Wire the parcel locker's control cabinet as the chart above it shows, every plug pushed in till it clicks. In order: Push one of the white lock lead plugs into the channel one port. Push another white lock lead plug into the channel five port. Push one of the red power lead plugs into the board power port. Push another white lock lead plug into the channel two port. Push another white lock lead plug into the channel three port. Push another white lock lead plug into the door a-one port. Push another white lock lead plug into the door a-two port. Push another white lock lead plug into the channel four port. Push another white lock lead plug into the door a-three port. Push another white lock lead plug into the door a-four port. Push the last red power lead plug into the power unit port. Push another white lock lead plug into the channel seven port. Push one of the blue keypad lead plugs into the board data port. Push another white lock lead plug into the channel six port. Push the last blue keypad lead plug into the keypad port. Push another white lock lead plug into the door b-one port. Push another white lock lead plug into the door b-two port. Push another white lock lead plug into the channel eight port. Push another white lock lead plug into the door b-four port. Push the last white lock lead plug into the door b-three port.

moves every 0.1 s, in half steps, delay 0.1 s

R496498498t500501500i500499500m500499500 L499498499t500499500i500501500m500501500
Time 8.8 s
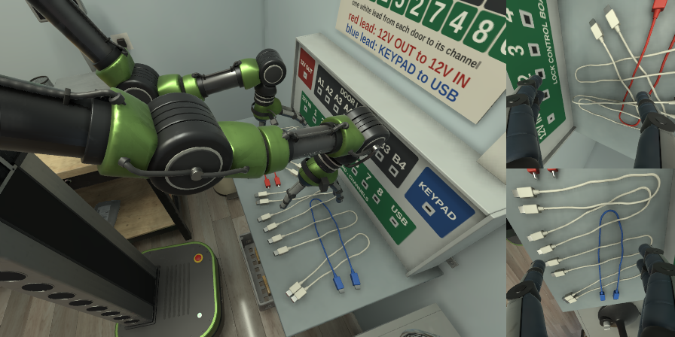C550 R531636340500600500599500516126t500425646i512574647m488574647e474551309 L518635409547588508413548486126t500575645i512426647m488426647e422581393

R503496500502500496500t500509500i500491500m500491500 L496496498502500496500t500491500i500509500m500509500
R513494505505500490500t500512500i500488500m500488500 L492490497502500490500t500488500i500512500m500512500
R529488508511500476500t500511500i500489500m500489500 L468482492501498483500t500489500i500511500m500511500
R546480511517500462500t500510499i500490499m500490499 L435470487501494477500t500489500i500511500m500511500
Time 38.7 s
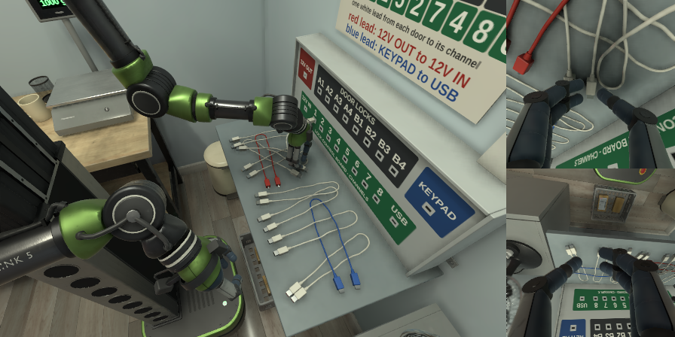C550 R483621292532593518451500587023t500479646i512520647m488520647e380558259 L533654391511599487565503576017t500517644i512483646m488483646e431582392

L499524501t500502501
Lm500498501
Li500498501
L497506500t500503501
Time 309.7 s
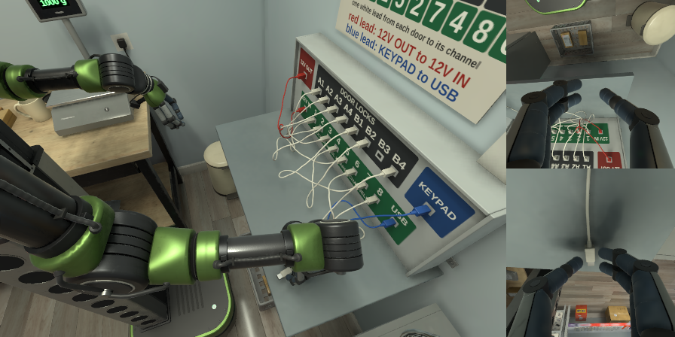C550 R514653303487598488550496414021t500481645i512519646m488519646e445584287 L432621413537593504491500600024t500521646i512480646m488480646e328558383

R499530499
Rt500498501i500501501m500501501
hold
hold
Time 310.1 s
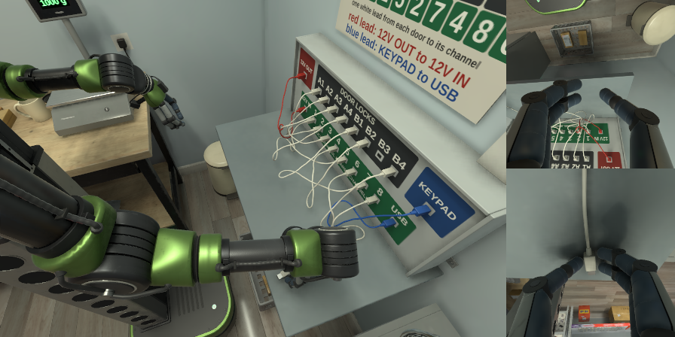C550 R514658302487598488548496412020t500481645i512517646m488518647e446584287 L432621413537593504491500600024t500521646i512480646m488480646e328558383

hold
hold
Rt500504501i500496501m500494500
hold
R500506500
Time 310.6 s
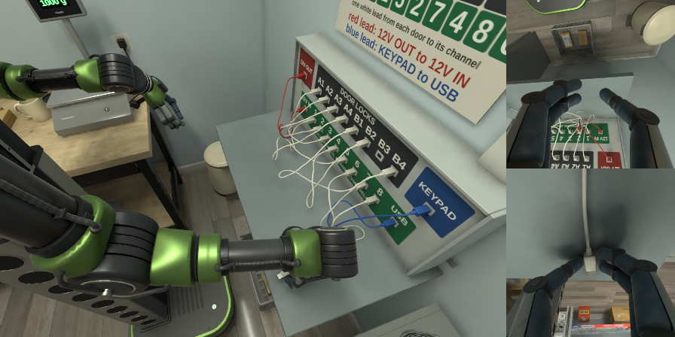C550 R514658302487599489548496412018t500482645i512517646m488517647e446584287 L432621413537593504491500600024t500521646i512480646m488480646e328558383

Rt500506500i500495500m500494500
Rt500501500i500494500m500499500
Ri500497499m500499499
R497508500t500507497i500494498m500493497
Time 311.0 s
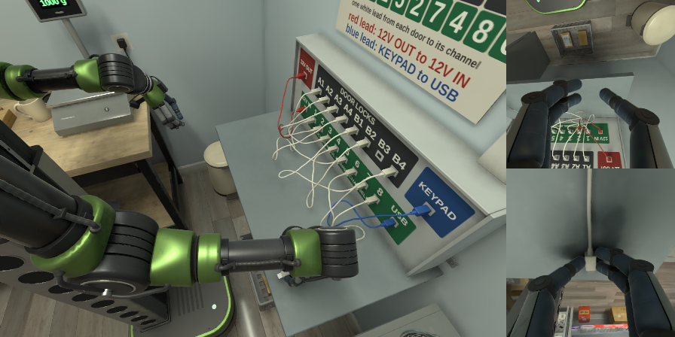C550 R514658302487599489548496412013t500485646i512515647m488514648e446584287 L432621413537593504491500600024t500521646i512480646m488480646e328558383

Rt500514494i500490496m500488495
Rt500519491i500487495m500485494
Rt500518492
Rm500485494
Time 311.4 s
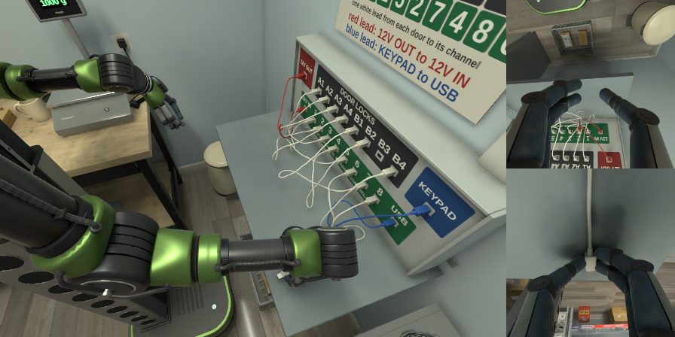C550 R514658302487599488548496412011t500486645i512514646m488513647e446584287 L432621413537593504491500600024t500521646i512480646m488480646e328558383

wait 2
R497504500
R497496500501500499500
R497484500502500493500
R499460501503500483500
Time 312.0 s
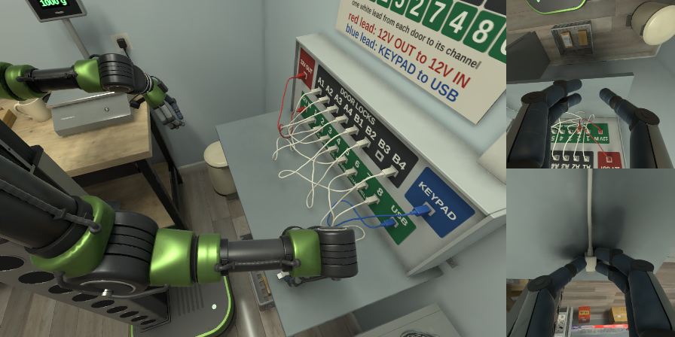C550 R514658302488599489548496412011t500486645i512514646m488513647e445584287 L432621413537593504491500600024t500521646i512480646m488480646e328558383

R501428504502498470500t500511496i500491497m500489496
R507394513503490456500
R512364524502476441500t500512495i500490496m500488495
R523350536499456429500t500514494i500489496m500487495
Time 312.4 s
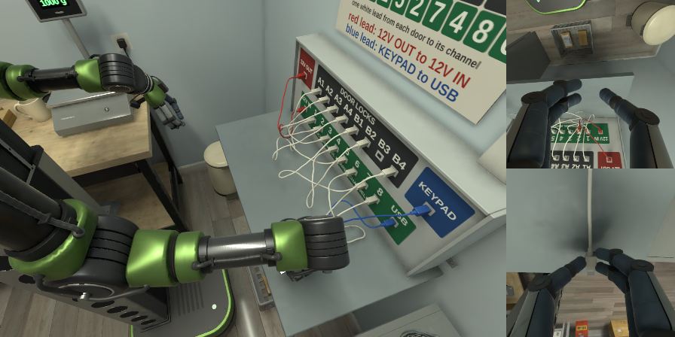C550 R515647303505599490549489413011t500486645i512515646m488513647e437585286 L432621413537593504491500600024t500521646i512480646m488480646e328559383

R533354546492432422500t500516493i500487495m500486494
R541370555483412420500t500517493m500485494
R543392558474398426500
R545412559465392431500
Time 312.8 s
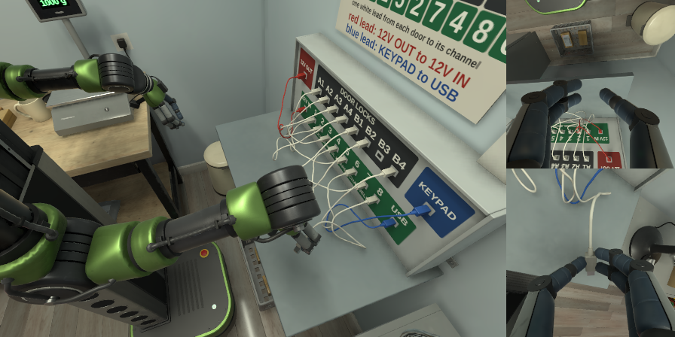C550 R522623312552586497569457442011t500486645i512514646m488513647e424586285 L432621413537593504491500600024t500521646i512480646m488480646e328558383

R545428559459388439500t500511496i500491497m500489496
R548440559454388445500
R548448559448386450500
R548458559443386457500
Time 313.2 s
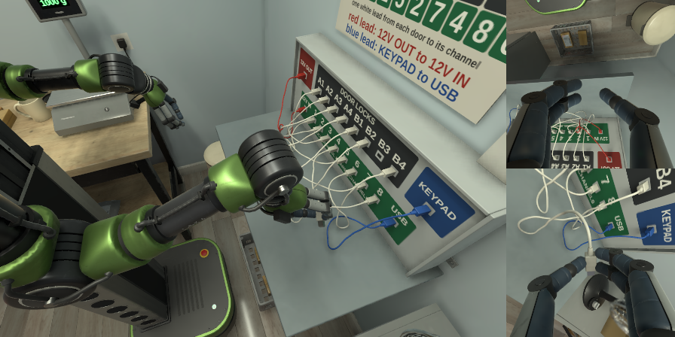C550 R531612321572567518568427499011t500486645i512514646m488513647e424586285 L432621413537593504491500600024t500521646i512480646m488480646e328558383

R548464559436388464500t500513494i500489496m500488495
R551470560432388471500t500515493i500488495m500486494
R552474561429390477500t500517493i500487495m500485494
R555480561424392484500t500516493
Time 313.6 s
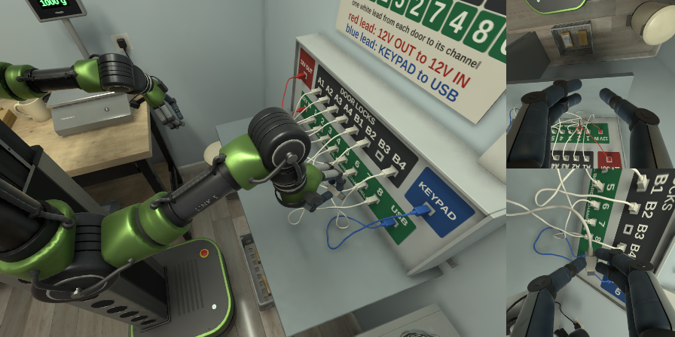C550 R538607330568564536541426553011t500486645i512514646m488513647e430586287 L432621413537593504491500600024t500521646i512480646m488480646e328558383

R556484563420394490500
R560490564415396500500
R567496569412400511500
R576504569416414521500
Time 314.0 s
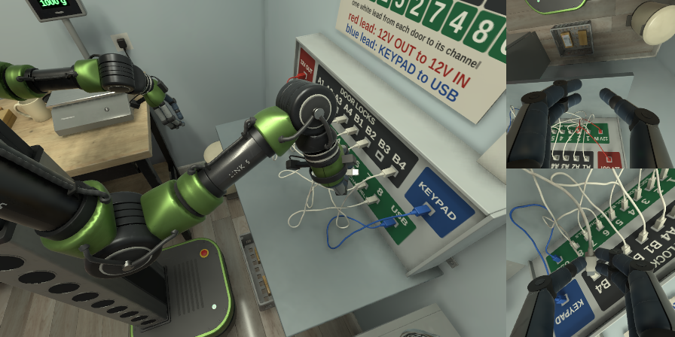C550 R548606341545581538489463592011t500486645i512514646m488513647e449582298 L432621413537593504491500600024t500521646i512480646m488480646e328558383

R586512568427432530500
R583514556445454532500
R567514539464476529500
R543508523480490519500
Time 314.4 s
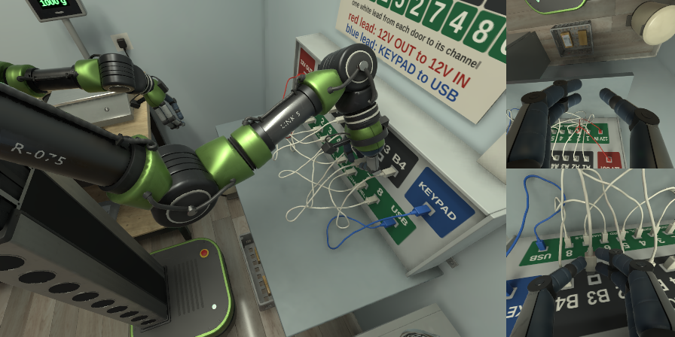C550 R561609351521596518464491593011t500486645i512514646m488513647e470571312 L432622413537593504491500600024t500521646i512480646m488480646e328558383

R521504508
R507500502
Rt500511496i500490497m500489496
hold
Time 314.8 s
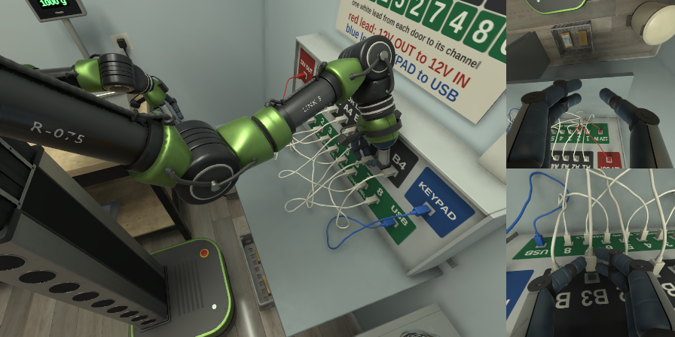C550 R563609352516598514463493593011t500486645i512514646m488513647e475567315 L432621413537593504491500600024t500521646i512480646m488480646e328558383

hold
Ri500490496
hold
R501498501501498499500
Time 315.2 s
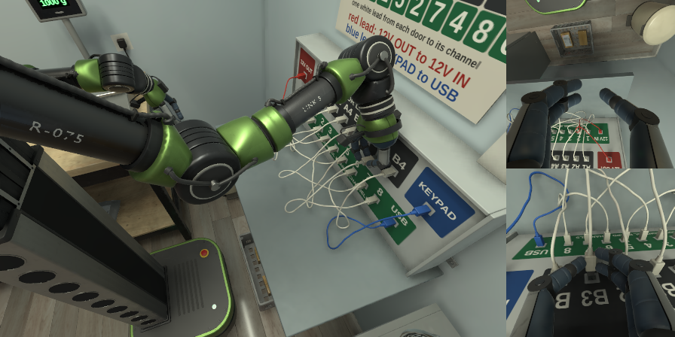C550 R563609352516598514463493593011t500486645i512514647m488513647e475567315 L432621413537593504491500600024t500521646i512480646m488480646e328558383

R506498503503496497500
R507498504
R508498503
R511498503
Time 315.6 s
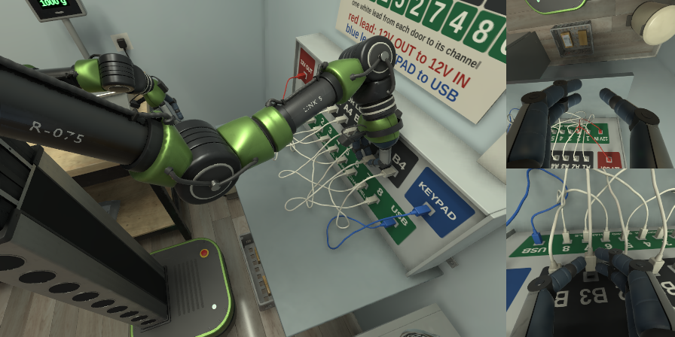C550 R564609353517597515462492592011t500486645i512514647m488513647e475567315 L432621413537593504491500600024t500521646i512480646m488480646e328558383

R513498502
R513498502
R511498503
R510498502t500513495i500489496m500487495
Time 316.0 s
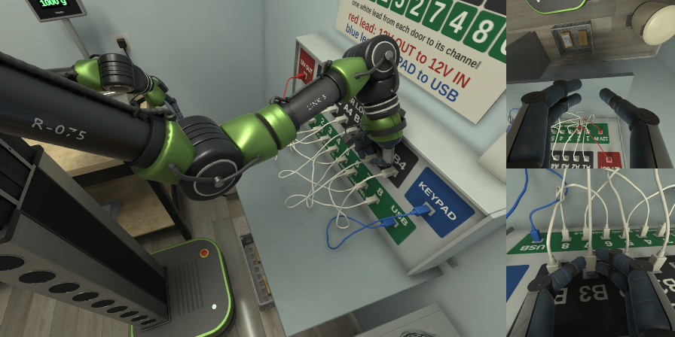C550 R566609353517597515462492592011t500486645i512514647m488513647e477566316 L432621413537593504491500600024t500521646i512480646m488480646e328558383

Rt500515494i500488495m500486494
Rt500516493i500486494m500485493
hold
hold
R506498500t500523488i500480491m500479490
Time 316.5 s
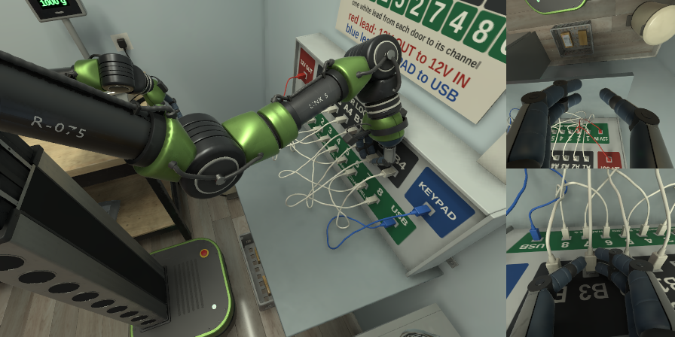C550 R567609353517597515461492592010t500486645i512514646m488513647e478565317 L432621413537593504491500600024t500521646i512480646m488480646e328558383

R507498502t500528484i500476488m500475487
R514498503t500528484
R520498506
R525498506m500474487
R529498508
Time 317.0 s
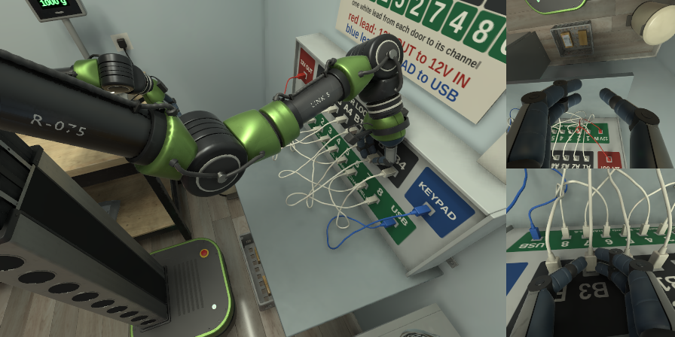C550 R567609354516597515462492592010t500487644i512514646m488513646e478564317 L432621413538593504491500600024t500521646i512480646m488480646e328558383

R529498508t500529483i500476489m500475488
R520498506
R510498502
R500500500
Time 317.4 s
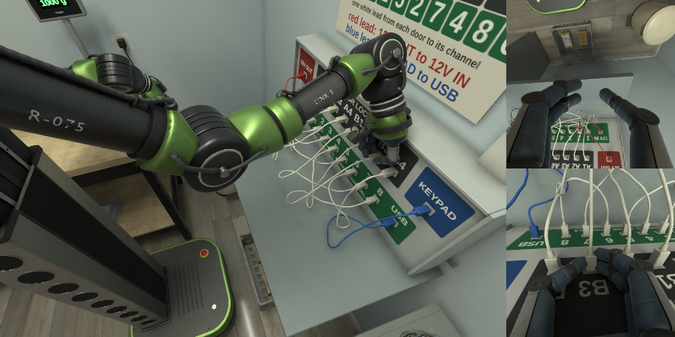C550 R568609354516598515461492592010t500487644i512514646m488513647e480562318 L431621413538593504491500600024t500521646i512480646m488480646e328558383

R499500499
hold
hold
hold
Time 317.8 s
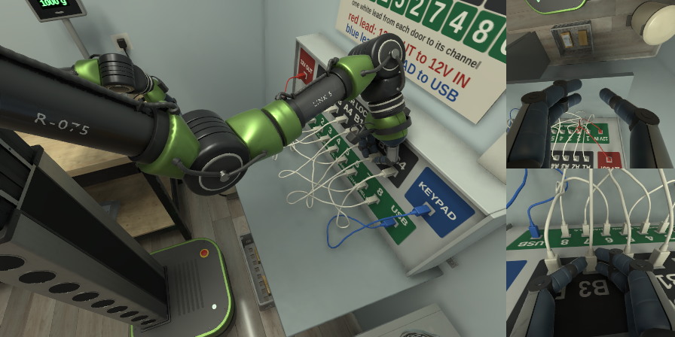C550 R568609354517597515461492592010t500487644i512514646m488513647e479564317 L432621413537593504491500600024t500521646i512480646m488480646e328558383

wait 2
R500500500t500515493i500487495m500487495
R497498500500500497500t500499500i500499500m500499500
R493490498503500492500t500499500i500501500m500501500
R486478494506500486500t500498500i500503500m500503500
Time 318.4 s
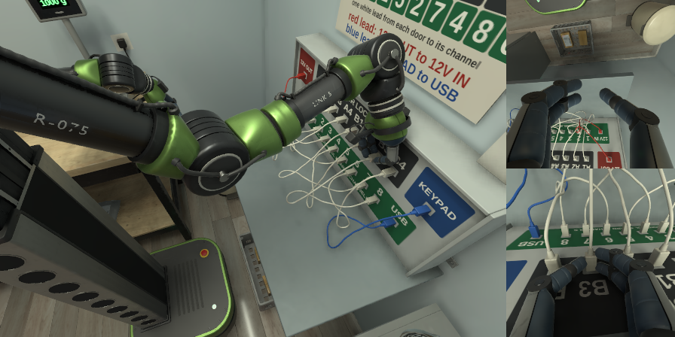C550 R568609354517597515462492592011t500486645i512515646m488513647e479564317 L432621413537593504491500600024t500521646i512480646m488480646e328558383

R462458486512500478500t500498500i500504500m500504500
R434440477514502471500t500497500i500504500m500504500
R399438463508508471500t500497500i500502500m500504500
R374442451502516473500t500497500i500501500
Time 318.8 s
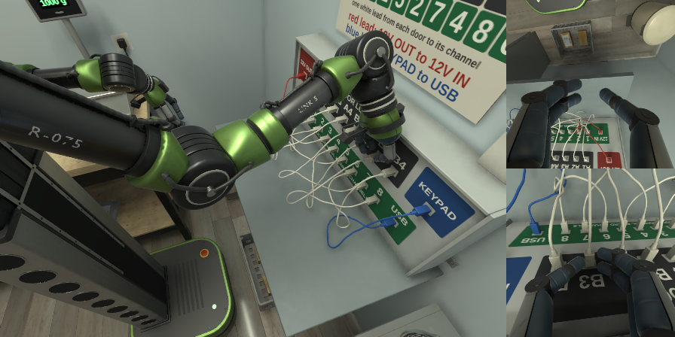C550 R565604353527594520461492592018t500483645i512518647m488517647e471570313 L433622413537593503491500600024t500521646i512480646m488480646e328558383

R359456440496520479500
R352470436493520484500t500498501
R351482432493516490500
R351490426495512491500
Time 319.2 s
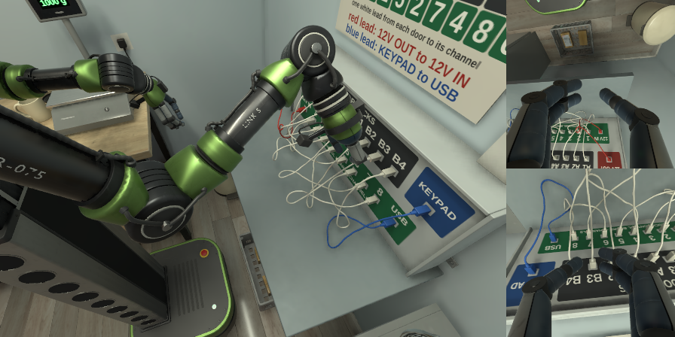C550 R545596345541590517468497595022t500480645i512519647m488519647e453580305 L432621413537593504491500600024t500521646i512480646m488480646e328558383

R354494423
R358496422499502496500
R375498428i500501500
R394498437499496499500
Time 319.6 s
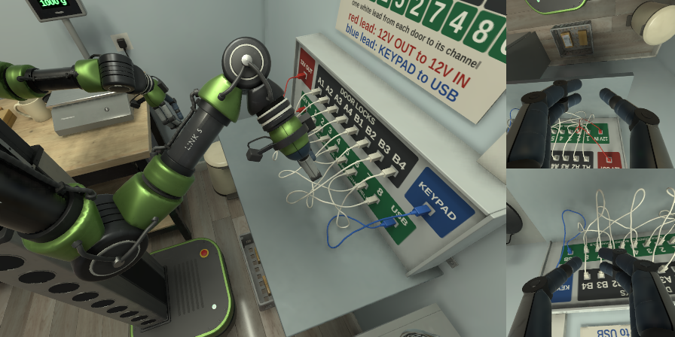C550 R522595334546588513472500596023t500479646i512519647m488519647e435585292 L432621413537593503491500600024t500521646i512480646m488480646e328559383

R424500454
R449500469499496501500
R472500482
R486500491
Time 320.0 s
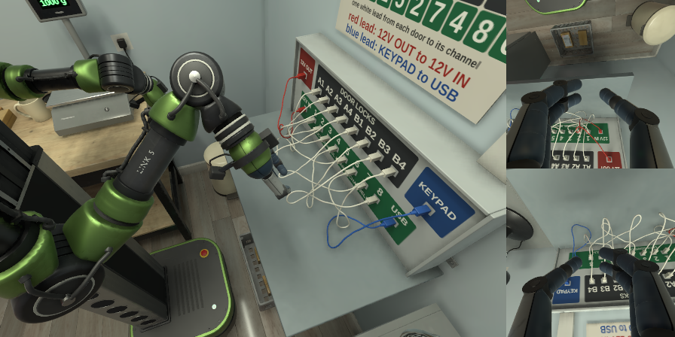C550 R508594326546588514471500596024t500479646i512520647m488519647e423586281 L432621413537593504491500600024t500521646i512480646m488480646e328558383

hold
hold
hold
hold
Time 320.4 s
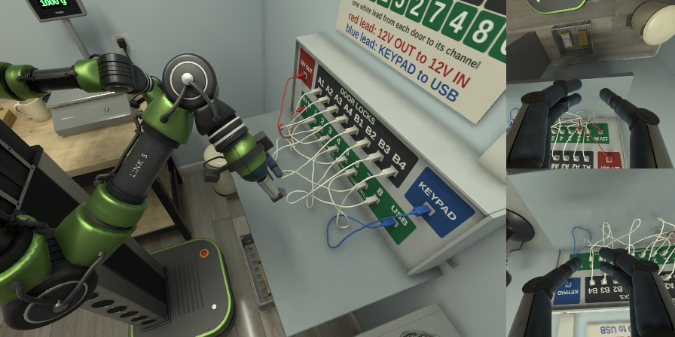C550 R506594325546588514470500595024t500479646i512520647m488519647e421585280 L432621413537593504491500600024t500521646i512480646m488480646e328558383

hold
hold
hold
hold
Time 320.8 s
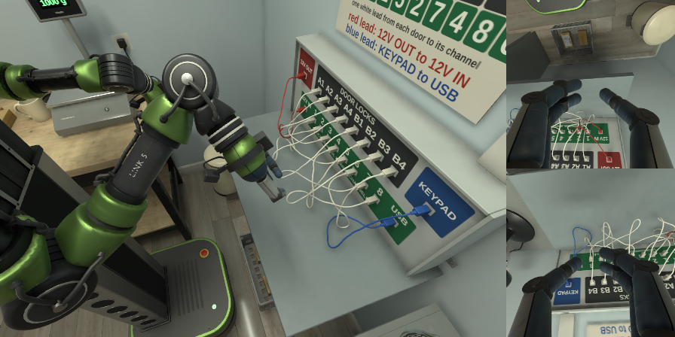C550 R506594325546588514470500595024t500479646i512520647m488519647e421585280 L432621413537593504491500600024t500521646i512480646m488480646e328558383

hold
hold
hold
hold
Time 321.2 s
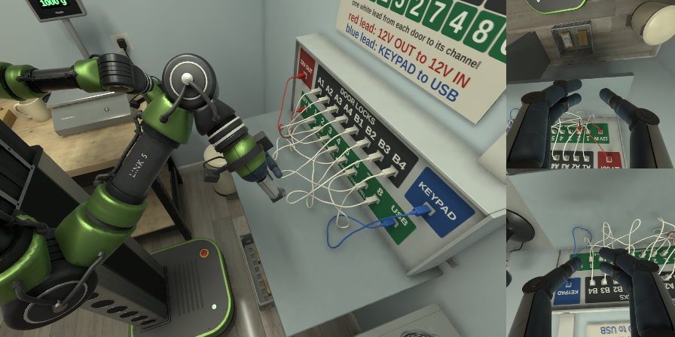C550 R506594325546588514470500595024t500479646i512520647m488519647e421585280 L432621413537593504491500600024t500521646i512480646m488480646e328558383

done
